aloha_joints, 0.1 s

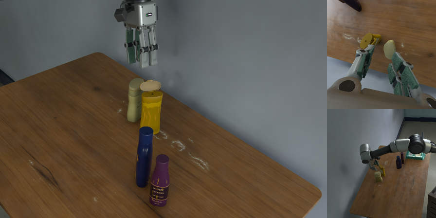R joints -43 59 49 -12 81 25, 875 325 196, 4 -24 -97, -34 91 -24, 44. Camera 595 -551 716, 30 74 -60, 94 -32 8
[-0.743, 1.025, 0.847, -0.210, 1.414, 0.445, 0.39]

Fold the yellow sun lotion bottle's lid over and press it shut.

[-0.739, 1.070, 0.755, -0.247, 1.511, 0.574, 0.44]
